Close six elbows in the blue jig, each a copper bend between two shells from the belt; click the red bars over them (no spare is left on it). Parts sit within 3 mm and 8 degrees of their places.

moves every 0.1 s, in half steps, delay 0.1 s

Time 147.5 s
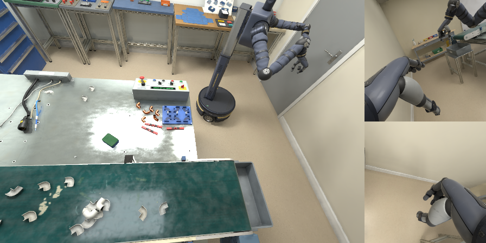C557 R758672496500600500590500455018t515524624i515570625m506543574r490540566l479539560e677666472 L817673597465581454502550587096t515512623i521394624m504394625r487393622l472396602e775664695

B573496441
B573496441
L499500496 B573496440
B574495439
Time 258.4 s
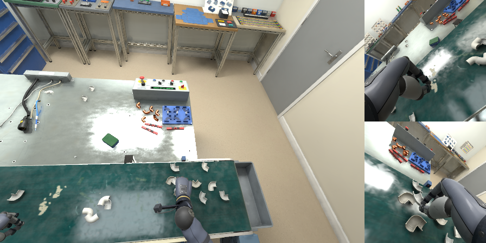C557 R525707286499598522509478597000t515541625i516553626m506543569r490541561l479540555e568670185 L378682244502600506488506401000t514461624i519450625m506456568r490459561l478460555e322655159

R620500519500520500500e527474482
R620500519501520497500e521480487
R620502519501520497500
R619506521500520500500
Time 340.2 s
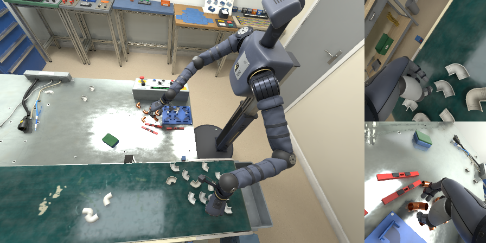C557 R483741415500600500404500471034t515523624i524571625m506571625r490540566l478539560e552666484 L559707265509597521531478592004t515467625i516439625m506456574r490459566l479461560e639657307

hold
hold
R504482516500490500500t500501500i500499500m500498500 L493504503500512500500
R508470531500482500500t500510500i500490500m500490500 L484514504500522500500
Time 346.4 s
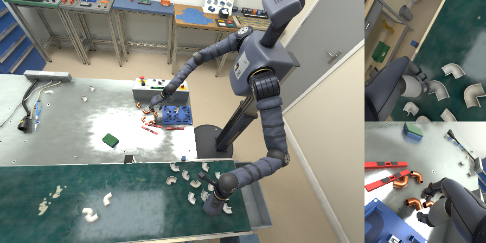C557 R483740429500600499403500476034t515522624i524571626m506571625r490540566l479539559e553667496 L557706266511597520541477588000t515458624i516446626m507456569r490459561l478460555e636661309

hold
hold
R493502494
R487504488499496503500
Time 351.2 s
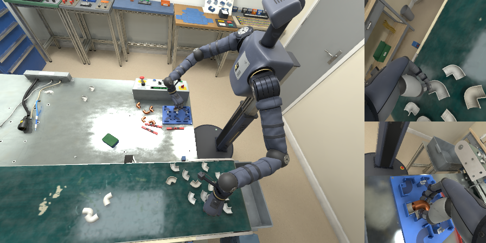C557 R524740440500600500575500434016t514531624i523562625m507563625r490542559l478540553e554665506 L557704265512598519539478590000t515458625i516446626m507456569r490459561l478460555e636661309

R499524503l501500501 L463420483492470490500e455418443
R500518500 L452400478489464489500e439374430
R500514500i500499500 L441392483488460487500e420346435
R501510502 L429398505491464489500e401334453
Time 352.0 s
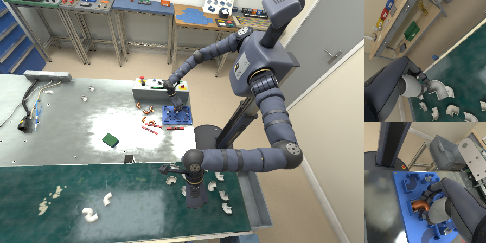C557 R524746440500600500576500435017t515530624i524562626m507562624r490542560l479540554e554667502 L530670270517598513490489599000t515458625i516446626m507456569r490459561l478460555e603612292

R498500501t500497500i500504500m500504501 L413496600505484502500e403470533
R500478500502504499500m500503500 L417498600509488505500e415474536
R495456498503514497500t500497500i500503500m500504500 L422496600510492509500e424480537
R477452492506536489500t500493500i500509500m500508500r500500502l500500502 L432502605512494514500e444488531
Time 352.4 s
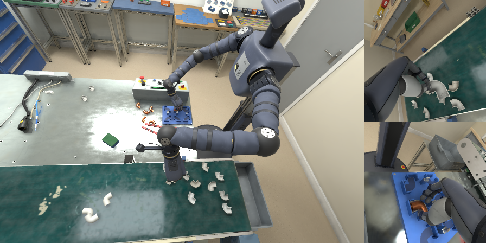C557 R523743440500600501574500433024t514527624i524566626m506566625r490542560l479540554e554666503 L510669292513597519480484597000t515458625i516446626m507456569r490459561l478460555e580604300

R462458485510560481500t500493500r500498503 L443512611516496519500e458498524
R455462484512570476500r500498503 L456522615521500520500e474506515
R454460488511570474500m500502500r500499503l500500502 L465528616522504523500e486506508
R455456495508568473500 L474534618526504528500e494508502
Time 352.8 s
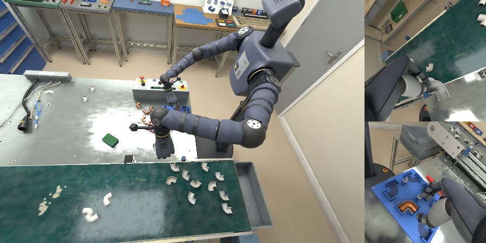C557 R516733437517598505538498407039t514520624i524574626m507574625r490540563l478540556e552663504 L498672318500595531481469593000t515458625i516446626m507456569r490459561l478460555e570603305

R457452500506568472500t501499500r500500502e490482517 L481538618532504530500
R458454504504568468500l500500501 L482538617534506531500
R455456507502568467500r500500501 L480538616537508533500
R456458509501566465500l500499501 L477542615541508533500
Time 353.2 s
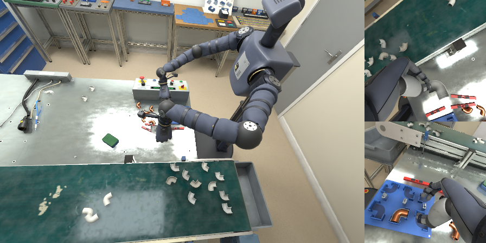C557 R507723437540591494486499401040t515520624i524574626m507574625r490540565l478540558e550660507 L492680345481583552494446584000t515458625i516446626m507456569r490459561l478460555e569606306

R456460513499566466500 L475544614545508531500
R455462518497566465500l501499501 L477546615548510533500e489542504
R459464521493564462500 L482546617551512531500e487546510
R458464525492562460500 L491546618556512527500e481554516
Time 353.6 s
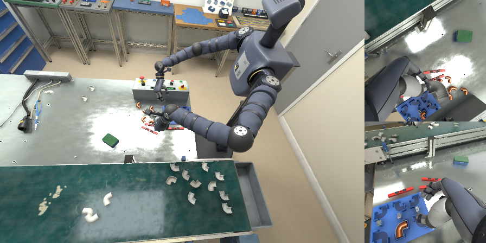C557 R497713439554578468440509420040t515519624i524574626m507574625r490540566l479539559e551658512 L486689372469554578514421560000t515458625i516446626m507456569r490459561l478460555e566615306

R461466526491560461500e510490535 L495546616558510522500
R467470524488554464500 L501542603554510515500
R471476525489548468500 L502538590548510511500
R473478524490544470500 L504538585547510509500
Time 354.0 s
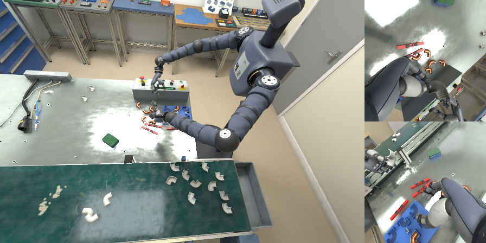C557 R489706443553558439417525451040t515519624i524574626m507574625r490540566l479539560e553656519 L485697398472514595528407522000t515458625i516446626m507456569r490459561l478460555e562629312

R473476524485544469500 L505540588548510502500
R474478526485546467500 L507540592550508495500
R474478528484546466500 L508540594551508492500
R474478526483544468500e513492527 L507538592549510489500
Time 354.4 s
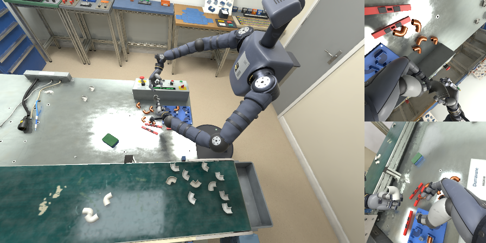C557 R482700448540539417412543478040t515519624i524574626m507574625r490540566l479539560e556656525 L486704419478478595527405484000t515458625i516446626m507456569r490459561l478460555e565660324

R480482519486534476500 L505530576539508489500
R487488512490522485500 L502518549523506493500e506546573
R495494504494512491500 L503510523511504496500
R498498501
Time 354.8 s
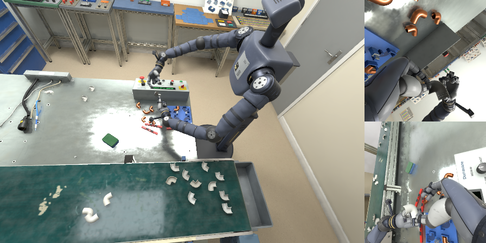C557 R478696451525525406417555492040t515519624i524574626m507574625r490540566l479539560e559655530 L487709433481456588519411459000t515458625i516446626m507456569r490459561l478460555e568677345

hold
hold
R506506478 L499492509494498500500
R513512458 L499486518490498502500
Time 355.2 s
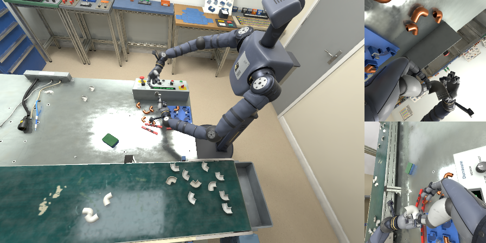C557 R478696451524524406417556493040t515519624i524574626m507574625r490540566l479539560e559655530 L487709433481456588519411459000t515458625i516446626m507456569r490459561l478460555e568678346

R512512461498500501500 L494480528494498500500t501496499
R507506475 L493482535l501500501
R503502486 L494484533r500500501
R503502492t500504500i500495499m500496500 L496490523m500500501
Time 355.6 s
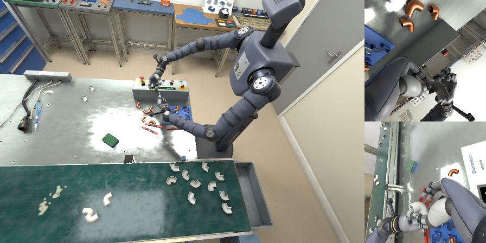C557 R480698443524524406417556493040t515519624i524574626m507574625r490540566l479539560e559657528 L486705440480459589520409463000t515459625i516446626m507456569r490459561l479460555e566676346

R502502495t500510500i500494499m500490500 L497494514
Rt500504500i500495500m500495500 L499496507i501505499
Rt500504500i500496500m500495500 L500496504
Rt500503500i500496500
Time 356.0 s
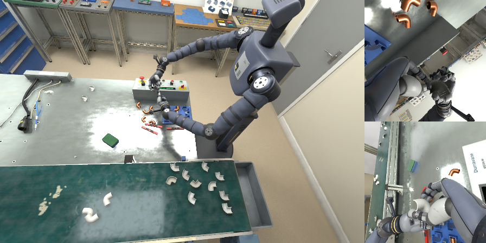C557 R480698442524524406417556493028t515526624i524569625m507567625r490540566l479539560e559658527 L486704443480460589519409463000t515459625i517446626m507456569r490459562l479460556e564676348

R500500500t500501500i500499500m500499500
Rt500501500r500500498l500500499
Rt500502500i500499500m500498500l500500498
Rr500500498
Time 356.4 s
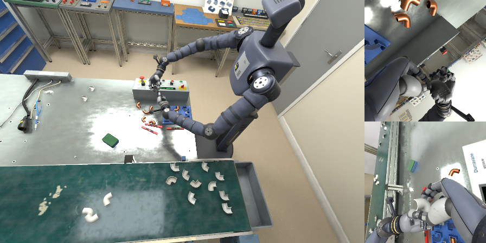C557 R480698442524524406417556493025t515527624i524567625m507566625r490540565l479539559e559658527 L486704443480460589519409463000t516459625i517446626m507456570r490459562l479460556e564676348

Rr500501498l500501498
Rt500503499i500499500m500498499
hold
Rm500499500
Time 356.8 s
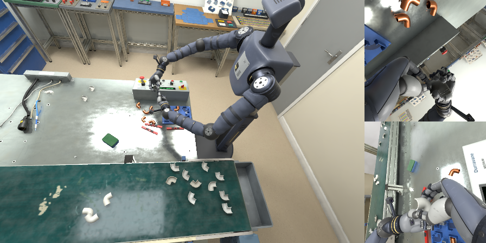C557 R480698442524524406417556493020t516529624i524565625m507563625r490541563l478540557e559658527 L486704443480460589519409463000t516459625i517445626m507456570r490459562l479460556e564676348

hold
hold
Rt499500500m500501500
Rt499496500i500504500m500505500r500500501l500499501
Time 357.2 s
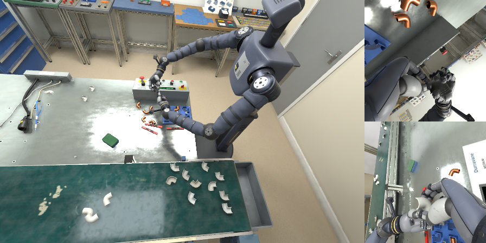C557 R480698442524524406417556493019t516530624i524565625m507563625r490541563l478540557e559658527 L485704443480460589519409463000t516459625i517445626m507456570r490459562l479460556e564676348

Rt499492500i500508500m500510500r500500502l501499503
Rt499491500i500509500m500510500
Rr500500502l500500502 L500500500
hold
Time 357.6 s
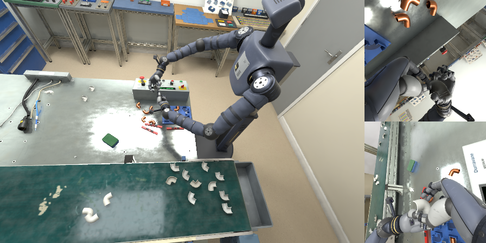C557 R480698442524524406417556493037t515521624i524573625m507573625r490541565l479539559e559658527 L485704443480460589519409463000t516459625i517446626m507456570r490459562l479460556e564676348

Rr500499501
hold
R500498504 L501502497
R498496512 L503504490
R495494519 L504508479
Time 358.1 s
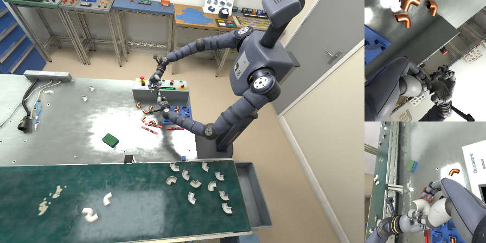C557 R480698443524524406417556493040t515519624i524574625m507575625r490540566l478539560e559658527 L486704442480460589519409463000t516459625i517446626m507456570r490459562l479460556e564676348

R494492528 L506512472
R492490533 L509516468
R490492534 L509516468
R493494526 L505510474
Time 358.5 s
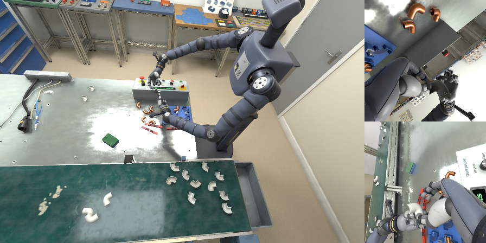C557 R478696449524524406417556493040t515519624i524574625m507575625r490540566l478539560e559657529 L487707436480460589519409463000t516459625i517446626m507456570r490459562l479460556e567677346

R496496512
R499498503 L501500497
hold
hold
R509504479504502500500e497492503 L497492520506494504500
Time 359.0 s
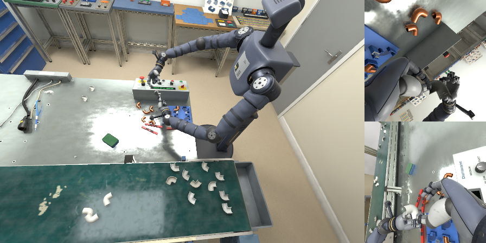C557 R478696452524524406417556493040t515519624i524574625m507575625r490540566l478539560e560656530 L487708434480460589519409463000t516459625i517446626m507456570r490459562l479460556e568677344

R518506458505504502500e499490507 L495484541511488506500
R517506461503502503500 L495484536508490503500
R509506475 L496488523
R502504484 L496492512
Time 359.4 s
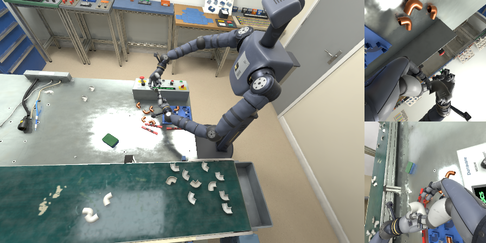C557 R480697446522527406416555495040t515519624i524574625m507575625r490540566l478539560e559655530 L487706440476454586524412460000t516459625i517446626m507456570r490459562l479460556e569680348

R501502491t500504500i500496500m500496500 L497496508
R502502495t500507500i500493500m500493500 L498498505
Rt500502500i500499500m500499500r500500499l501500499
R502500499t500501500i500498500m500498500r500501500l501500500
